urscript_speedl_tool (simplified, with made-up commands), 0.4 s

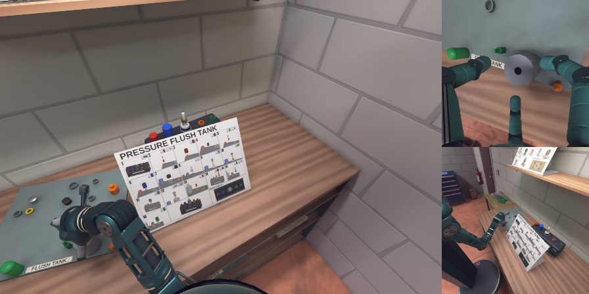R -407 588 228, -50 87 7, 86 50 -12, 76, tips 0 -46 152, 40 23 152, -40 23 152. Base. Camera 690, 0 70 71, 100 0 0

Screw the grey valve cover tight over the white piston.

speedl(in_tool([-0.001, -0.015, 0.031, 0.00, 0.00, 0.00]), a=5)
rq_move(123)
set_thumb([0.000, 0.000, 0.000])
set_index([0.000, 0.000, 0.000])
set_middle([0.000, 0.000, 0.000])
set_base([0.000, 0.000, 0.000])
